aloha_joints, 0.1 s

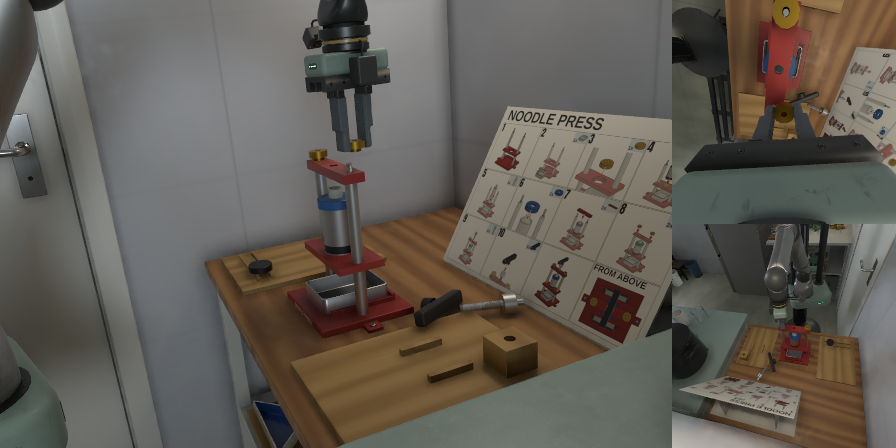R joints 36 26 22 75 -9 81 -99, 556 -201 269, 0 0 -100, 100 -9 0, 27. Torso joints 377. Base. Camera 10 -795 395, 61 73 -29, 74 -66 -10
[0.632, 0.449, 0.386, 1.316, -0.165, 1.407, -1.731, 0.25, 0.377, 0.000, 0.000, 0.000]

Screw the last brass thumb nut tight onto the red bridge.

[0.697, 0.427, 0.444, 1.374, -0.181, 1.381, -2.061, 0.16, 0.377, 0.000, 0.000, 0.000]
